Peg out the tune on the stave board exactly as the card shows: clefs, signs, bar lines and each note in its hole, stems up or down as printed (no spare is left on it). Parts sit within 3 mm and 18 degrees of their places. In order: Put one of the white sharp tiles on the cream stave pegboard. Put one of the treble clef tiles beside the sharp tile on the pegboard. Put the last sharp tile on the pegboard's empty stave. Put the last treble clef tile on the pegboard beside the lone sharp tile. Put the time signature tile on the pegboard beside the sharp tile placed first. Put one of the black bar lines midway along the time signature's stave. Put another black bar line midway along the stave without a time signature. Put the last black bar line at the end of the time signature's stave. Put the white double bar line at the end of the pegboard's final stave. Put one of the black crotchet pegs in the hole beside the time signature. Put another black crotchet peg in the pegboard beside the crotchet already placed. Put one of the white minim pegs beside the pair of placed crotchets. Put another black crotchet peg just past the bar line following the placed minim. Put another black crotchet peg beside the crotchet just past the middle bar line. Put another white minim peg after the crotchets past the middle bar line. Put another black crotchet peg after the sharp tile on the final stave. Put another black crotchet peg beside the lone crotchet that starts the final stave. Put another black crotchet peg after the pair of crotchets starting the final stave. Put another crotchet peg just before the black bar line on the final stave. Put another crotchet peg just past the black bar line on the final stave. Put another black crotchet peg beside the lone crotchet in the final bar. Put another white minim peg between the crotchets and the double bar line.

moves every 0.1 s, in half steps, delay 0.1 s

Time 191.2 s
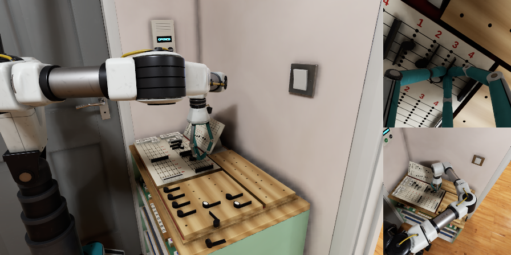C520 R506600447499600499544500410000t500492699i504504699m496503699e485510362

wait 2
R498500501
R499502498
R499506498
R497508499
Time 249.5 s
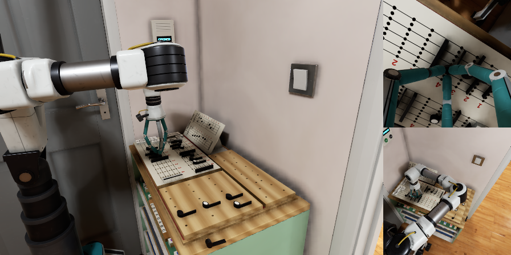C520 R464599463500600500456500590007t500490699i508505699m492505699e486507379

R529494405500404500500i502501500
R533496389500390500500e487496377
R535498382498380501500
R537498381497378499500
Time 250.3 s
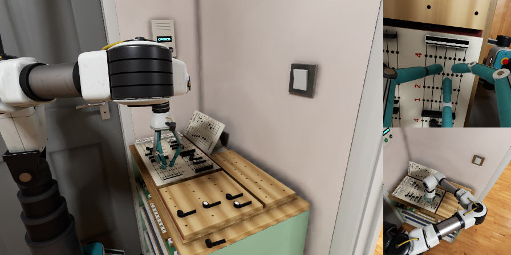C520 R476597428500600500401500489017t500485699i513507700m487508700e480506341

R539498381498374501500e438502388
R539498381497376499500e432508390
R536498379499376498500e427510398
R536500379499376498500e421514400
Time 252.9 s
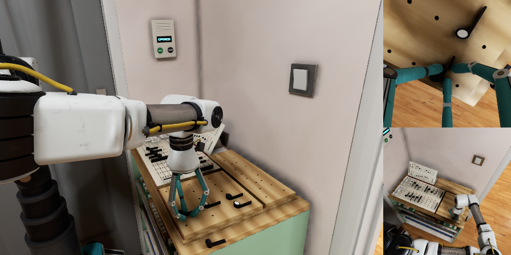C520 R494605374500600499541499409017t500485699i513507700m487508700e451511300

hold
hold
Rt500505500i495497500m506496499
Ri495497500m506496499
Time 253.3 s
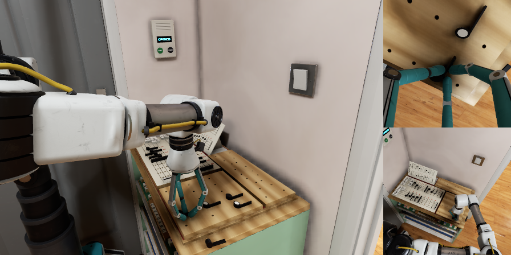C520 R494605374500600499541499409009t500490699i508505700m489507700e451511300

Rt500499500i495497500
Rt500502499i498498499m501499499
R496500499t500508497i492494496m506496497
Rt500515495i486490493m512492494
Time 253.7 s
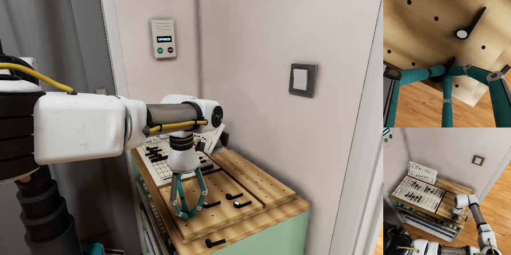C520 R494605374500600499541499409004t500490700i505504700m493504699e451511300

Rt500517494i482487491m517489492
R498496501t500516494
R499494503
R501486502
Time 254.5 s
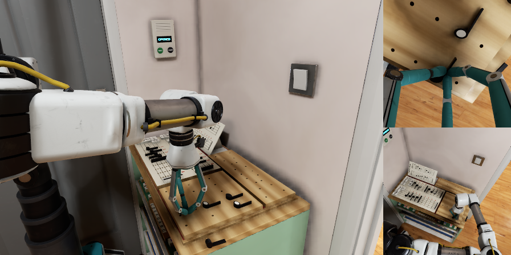C520 R494601374500600499541499409000t500493699i503504699m495503699e450511300

R499476503i485486492
hold
hold
hold
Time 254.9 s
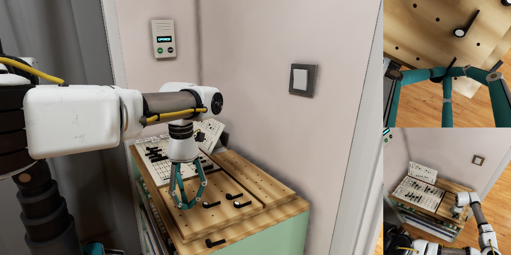C520 R494598374500600499541499409000t500493699i503503699m495503699e450510299

Rm515489493
hold
R497498503500502500500
R496496506500506500500
R490494520500522500500
R484490539500544500500e521490518
R476490565500570500500i485485492m514489493
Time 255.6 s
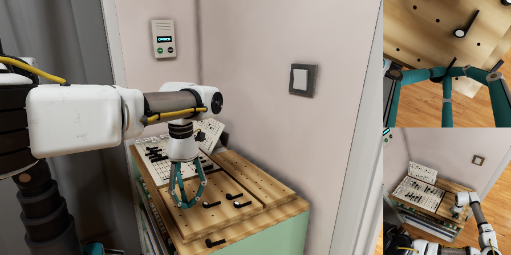C520 R494598375500600499537499407000t500492699i503503699m495503699e450510300

R469488589500596500500
R462490604500616500500
R459492614500628500500e569488576
R457494619499632498500e569486584
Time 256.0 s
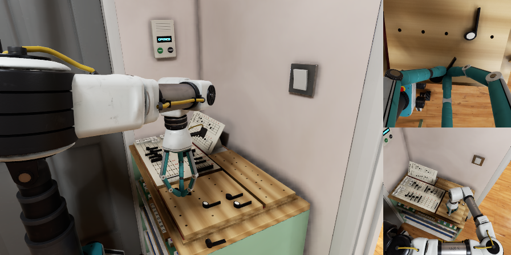C520 R490596388500600499488499401000t500492699i503503699m495503699e459508308

R457496619497634499500e569486588
R457496619500634500500i486485491m514488493e564490599
R457498619500634500500
R458498618499634498500
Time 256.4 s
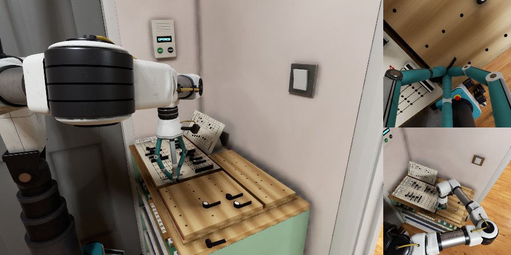C520 R483596408500600498422499438000t500492699i503503699m495503699e471505324

R457498619499634498500
R457498619499634498500e544496616
R457498619499636498500e538494620
R458500616499632498500i487485492
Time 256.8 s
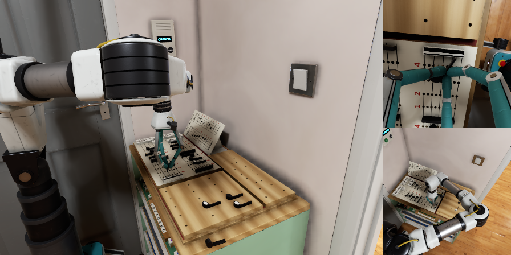C520 R476596428499600498401499511000t500492699i503503699m495503699e480505344

R460500609499626498500
R464504593499608498500
R472510571499582498500m513489494
R482514546500554500500
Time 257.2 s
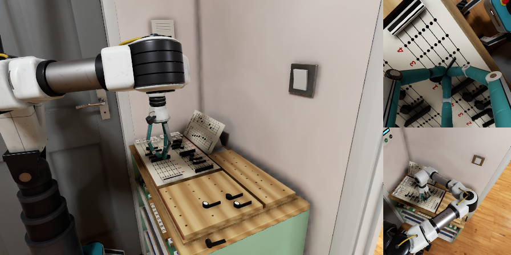C520 R469596447499600498434501575000t500492699i503503699m495502699e485504364

R490514525500530500500
R495512510
R497510503
hold
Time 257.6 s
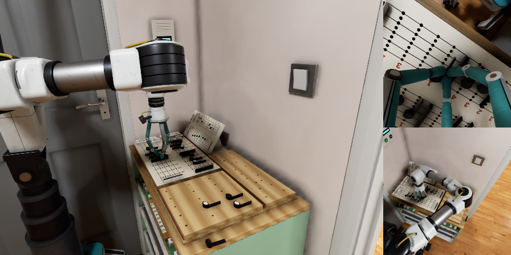C520 R467599453499600497454502589000t500492699i503503699m495502699e486506370

R498502501
Rt500517493i488484492
hold
hold
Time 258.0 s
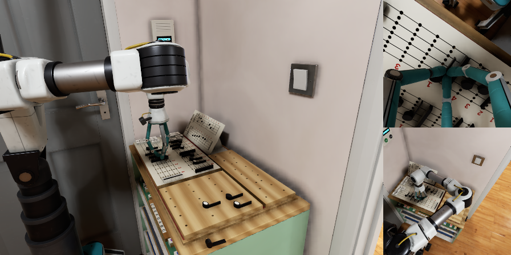C520 R467600453499600498454501589000t500492699i503503699m495502699e486507371

R496500501
R494502502499502498500
R494504502m512489494
R496506501
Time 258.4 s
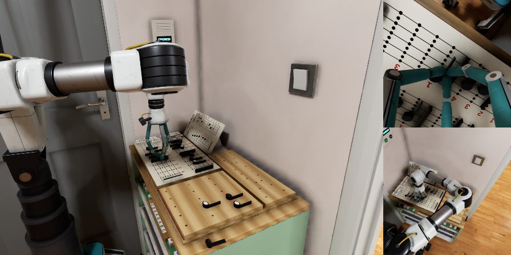C520 R467600453499600498455502589000t500492699i504502699m495502699e486507371

R498510501500500500500
R500514500
hold
hold
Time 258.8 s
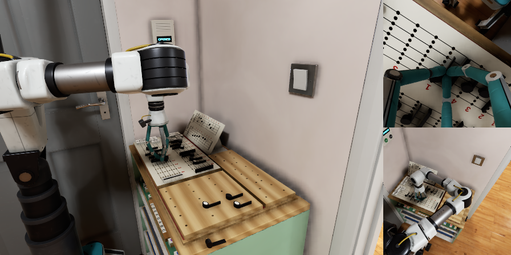C520 R467602453499600498455502589000t500492699i504502699m495502699e486508371

hold
Rt500513495i491489495m508492496
Rt500504499i497496499m503497499
Rt500499500i501500500m499500500
Rt500499500i501500500m499500500
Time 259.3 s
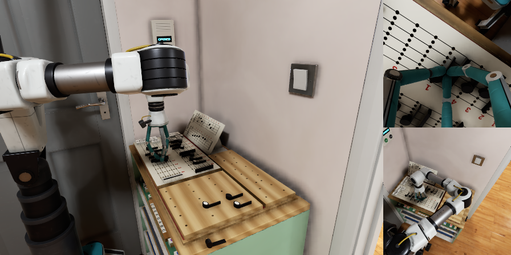C520 R467602453499600498455502589000t500492699i504503699m495503699e486508371

Rt500498500i501500500m498500500
R498500501t500498500i502500500m498501500
Rt500497500i503501500m497501500
Ri503501499m496501500
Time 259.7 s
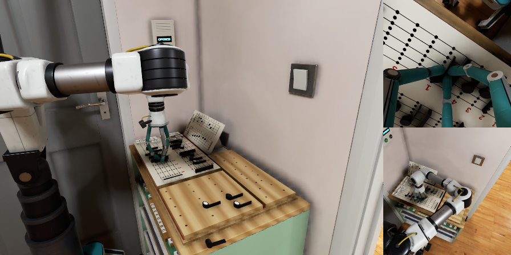C520 R467603453499600498455502589005t500489699i506504700m493504699e486508371

Rt500500499m498500500
Rt500501500
R498496501i502501500m500501500
R498488501m499501500
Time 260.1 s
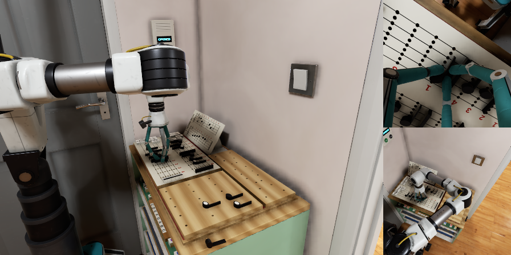C520 R467603453499600498455502589010t500488699i509505699m490505699e486508371

R498480501t500499500
R496474501i501500500
R498474501t500503500i499499500m502499500e499482496
R504482501502500499500t500505500i497498500m504498500
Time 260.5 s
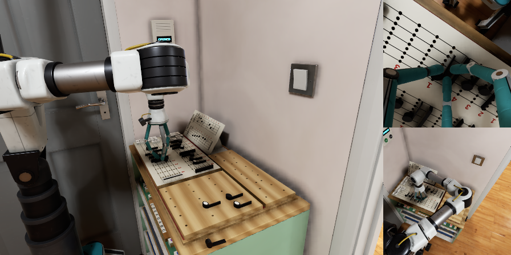C520 R467600453499600498455502589012t500487699i510506699m489506699e486507371

R514490497
R520496495504500499500t500505500i497498500m504498500
R521498495503500497500t500505500i497498500m504498500
R516500497t500505500i497498500m504498500
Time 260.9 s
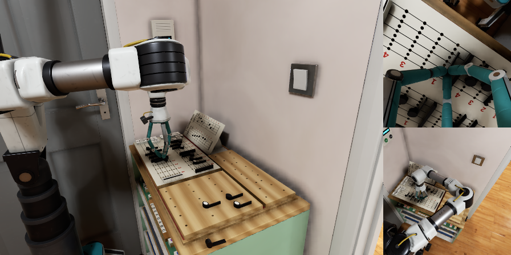C520 R470598453499600499455501589002t500494699i507504699m494504699e485505369

R508502497i496498500m504497500
R502508499500502500500
R500514500500506500500t500506498i494497498m506496497
R498518501500508500500t500509497i491495496m510494496
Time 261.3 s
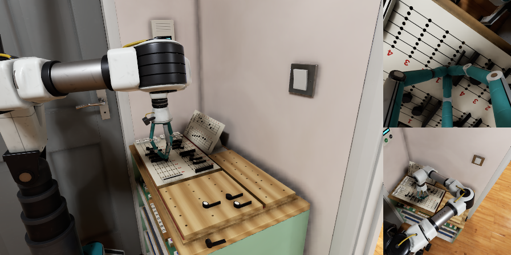C520 R472599452500600500455500589000t500495700i506504700m495503700e485506367

R498522501500508500500t500514494i484491492m516490492
R498522501500506500500t500517493i481488490m520488490
R498522501
hold
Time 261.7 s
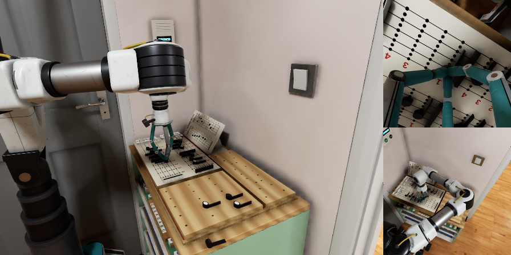C520 R472601452500600500459500591000t500497699i505503699m496503699e485507367

hold
R497514499
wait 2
R497510499
R497506499i482489491
R497500499t500509496i488492494m512491494
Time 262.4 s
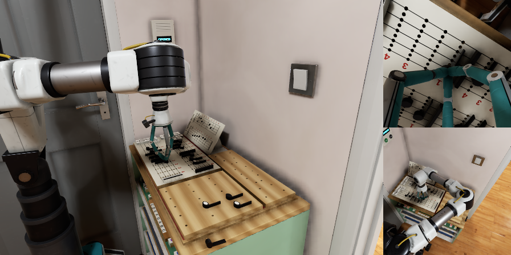C520 R472601452500600500459500591000t500497699i505503699m496504699e485507367

R497492499t500498499i499498498m501498498
R499484498500498500500t500490500i506503500m493502500
R502476495500490500500t500496501i502501501m497501501
R515476482500472500500t500493501i506504501m493504501
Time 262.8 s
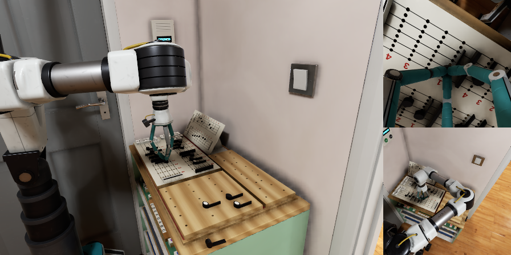C520 R472600452500600500459500591005t500491699i507504698m493504698e485507367

R531482466500448500500t500495501i505503501
R552490444500418500500
R567494426499392498500t500498500i502501500e486500422
R578498414499376498500e481500415
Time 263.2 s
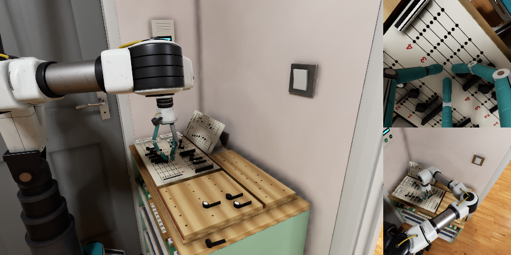C520 R478598446500600500431500572017t500485700i513508700m488507699e485506361

R581498410499370498500
R582498412498368501500
R581498410498366501500
R582496412499366498500
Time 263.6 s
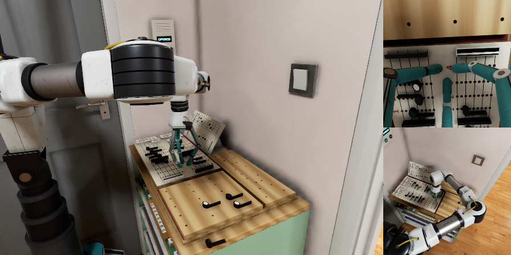C520 R493598430500600500400500505017t500485700i513508699m487507699e481506346

R582496412499366498500e473502435
R581496410499366498500
R584498412499366498500
R583500410499366498500
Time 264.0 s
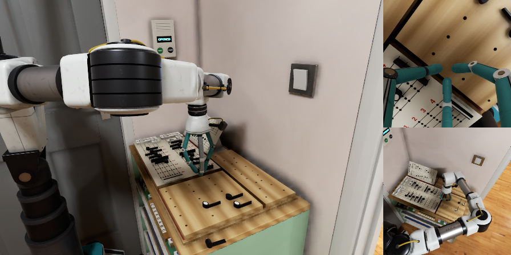C520 R507597415500600500425500433017t500485700i513508699m487507699e477507334

R583500410499366498500
R580500413497368499500
R576504419497374499500
R565506431499394498500e493508486
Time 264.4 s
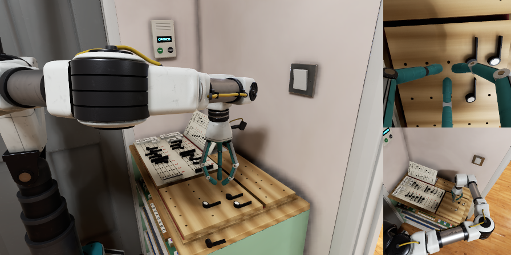C520 R522598400500600500494500400017t500485700i513508699m487507699e473509327

R547506448500420500500e494506489
R529504467500448500500e495502493
R514502485499472498500
R504502494499488498500
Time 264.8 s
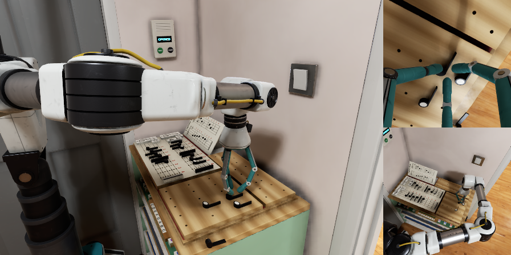C520 R530599391500600500538500407017t500485700i513508699m487507699e472510325

hold
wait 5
R497496503
hold
hold
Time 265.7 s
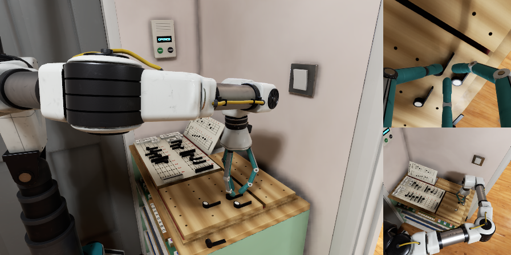C520 R530600391500600500540500409017t500485700i513508699m487507699e472510325

R496504501
R496512501
R498522501
R498526501
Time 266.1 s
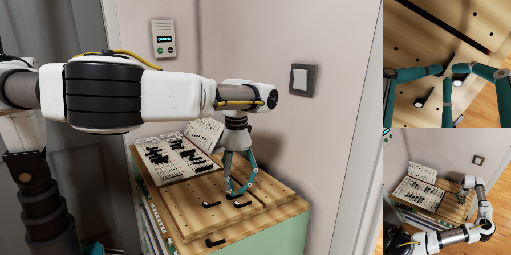C520 R530601391500600500541500409017t500485700i513508699m487507699e472510325

R498522501
R496514501
hold
R498500501
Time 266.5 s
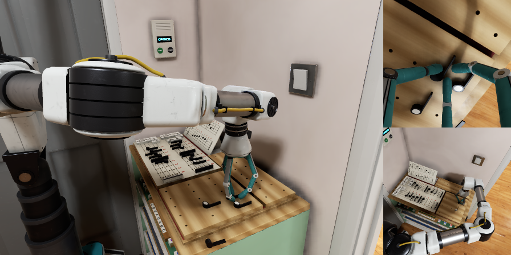C520 R530605391500600500540500409017t500485700i513508699m487507699e472512326

R498498501
Rt500506500i496498500m504498500
hold
Rt500506500i496498500m504498500
Rt500506500i496497500m504497500
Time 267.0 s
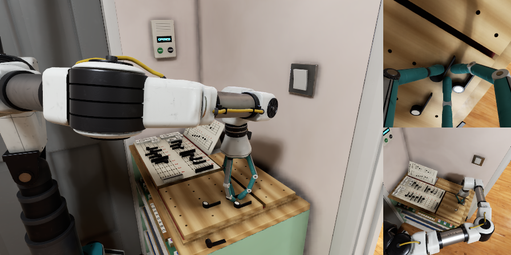C520 R530605391500600500541500409010t500489700i510506699m490506699e472512326

Rt500506500i496497500m504497500
Rt500501499i496497500m500499500
Ri495497500
Rt500505498i498498499m503498499
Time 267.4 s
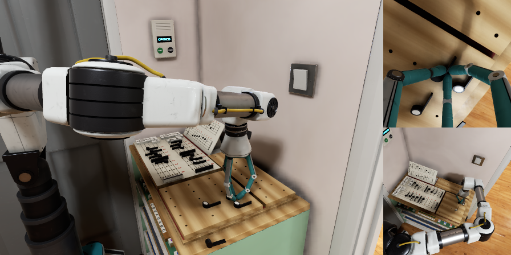C520 R530605391500600500541500409005t500492701i507505700m493505700e472512326

Rt500511497i492494496m510494496
Rt500517495i485491492m517490493
Rt500518493i481487490m518488491
hold
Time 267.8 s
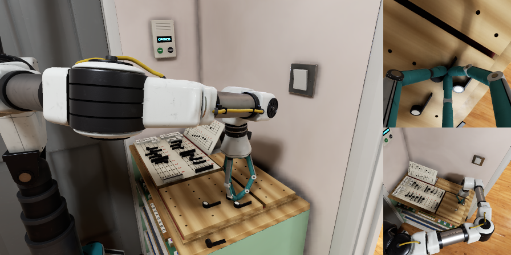C520 R530605391500600500541500409001t500493700i505505699m495504699e472512326

R498496501t500517493i483486491
R501492502i484487492
R501484502
R501472502
